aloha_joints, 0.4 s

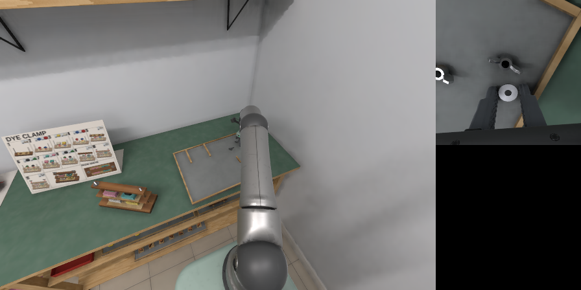R joints 27 71 -3 54 4 55 -60, 647 -327 781, 0 0 -100, 50 -86 0, 26. Torso joints 537. Base. Camera 7 118 1550, 64 -28 -72, -39 -92 0
[0.469, 1.233, -0.057, 0.941, 0.066, 0.966, -1.054, 0.24, 0.537, 0.000, 0.000, 0.000]

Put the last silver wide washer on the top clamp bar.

[0.469, 1.219, -0.057, 0.948, 0.065, 0.973, -1.054, 0.17, 0.537, 0.000, 0.000, 0.000]
